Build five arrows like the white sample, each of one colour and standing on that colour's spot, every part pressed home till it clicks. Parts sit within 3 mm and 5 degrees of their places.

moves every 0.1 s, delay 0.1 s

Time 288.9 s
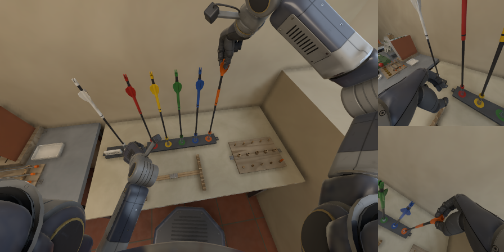C554 R530571370503600499485501599003t514536624i524555625m506553626r490543556l478541551e594549306 L449646326512589545588511454022t516472625i524434625m507435626r490460566l479461560e443629219

R500527497t503523491i497488495m499489495r500501499e505513498
R500528497i497486494l500501499e505515498
R500527497500500499500m500493496e503514499
R500521498e502510499
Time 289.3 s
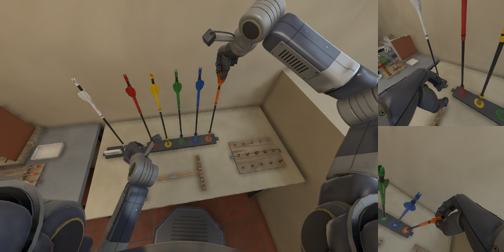C554 R530583370503600499485501599000t514538624i524556625m505550625r490543556l478542551e596556305 L449646326512589545588511454022t516472625i524434625m507435626r490460566l479461560e443629219

R500516498
R500515499t504522491i495484493
R500519499t504525489i495483493m500493497
R501522499t505528487i496485494m500490495
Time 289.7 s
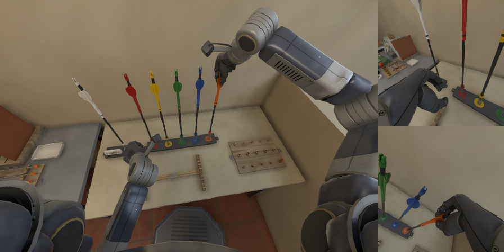C554 R530588370503600501485500599000t513538624i523556625m505548623r490543556l478542551e597559306 L449645326512588545588512454022t516472625i524434625m507435626r490460566l479461560e443629220

R502523500t506530486i497483493m499490495
Rm500490494
R501513498
hold
